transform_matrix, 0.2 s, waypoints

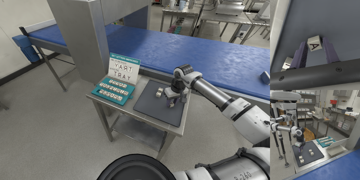R 666 -199 27, 1 0 -100, -30 95 0, 35. Base. Head 2 46. Camera 251 2 559, 70 2 -72, 3 -100 0
matrix: -0.953 -0.303 0.010 0.666 -0.303 0.953 0.001 -0.199 -0.010 -0.002 -1.000 0.027; gripper: 0.035
base: 0.000 0.000 0.000
head: 0.031 0.799

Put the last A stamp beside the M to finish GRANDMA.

matrix: -0.950 -0.311 0.010 0.666 -0.311 0.950 0.001 -0.199 -0.010 -0.002 -1.000 0.027; gripper: 0.000
